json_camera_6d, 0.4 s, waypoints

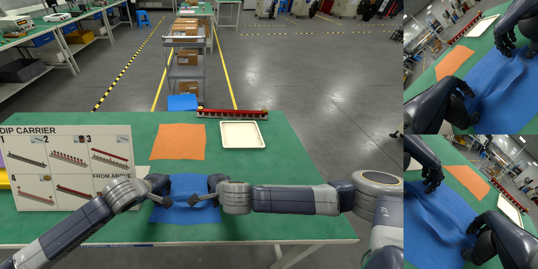R 41 224 637, -4 73 69, -18 -68 71, 35, tips 15 16 124, 21 61 124, 4 71 124, -13 64 121, -28 66 109. L -138 224 637, 4 73 68, -28 66 -70, 43, tips 15 -19 124, 21 -67 125, 4 -87 125, -12 -74 122, -28 -76 109. Base. Head 0 43. Camera 613, 0 -73 -68
{"right": {"position": [0.041, 0.224, 0.637], "rotation": [-0.984, 0.094, -0.152, -0.175, -0.681, 0.711], "gripper": 0.035, "thumb": [0.015, 0.016, 0.124], "index": [0.021, 0.061, 0.124], "middle": [0.004, 0.071, 0.124], "ring": [-0.013, 0.064, 0.121], "little": [-0.028, 0.066, 0.109]}, "left": {"position": [-0.138, 0.224, 0.637], "rotation": [0.958, 0.165, -0.235, -0.284, 0.659, -0.696], "gripper": 0.043, "thumb": [0.015, -0.019, 0.124], "index": [0.021, -0.067, 0.125], "middle": [0.004, -0.087, 0.125], "ring": [-0.012, -0.074, 0.122], "little": [-0.028, -0.076, 0.109]}, "base": [0.000, 0.000, 0.000], "head": [0.000, 0.749]}

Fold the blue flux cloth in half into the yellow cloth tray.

{"right": {"position": [0.040, 0.224, 0.638], "rotation": [-0.984, 0.094, -0.153, -0.176, -0.679, 0.713], "gripper": 0.022, "thumb": [0.015, 0.027, 0.123], "index": [0.021, 0.059, 0.125], "middle": [0.004, 0.070, 0.125], "ring": [-0.013, 0.062, 0.121], "little": [-0.028, 0.064, 0.109]}, "left": {"position": [-0.138, 0.224, 0.639], "rotation": [0.959, 0.163, -0.233, -0.281, 0.659, -0.698], "gripper": 0.029, "thumb": [0.015, -0.028, 0.123], "index": [0.021, -0.063, 0.125], "middle": [0.004, -0.080, 0.125], "ring": [-0.013, -0.070, 0.122], "little": [-0.028, -0.072, 0.109]}, "base": [0.000, 0.000, 0.000], "head": [0.002, 0.750]}
